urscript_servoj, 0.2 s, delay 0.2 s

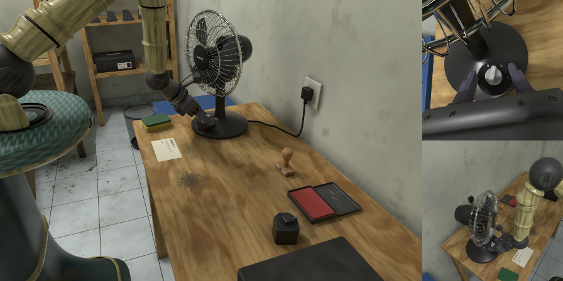R joints -20 54 8 124 30 -45 -10, 558 178 55, 69 2 -72, 4 -100 0, 58. Torso joints 658. Camera 265 -722 533, 28 81 -52, 94 -33 0
servoj([-0.3543, 0.9464, 0.1360, 2.1639, 0.5185, -0.7819, -0.1705])
rq_move(121)
set_torso([0.658])

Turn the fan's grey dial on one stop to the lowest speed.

servoj([-0.3401, 0.8072, 0.1529, 2.3155, 0.5068, -0.7245, -0.1761])
rq_move(60)
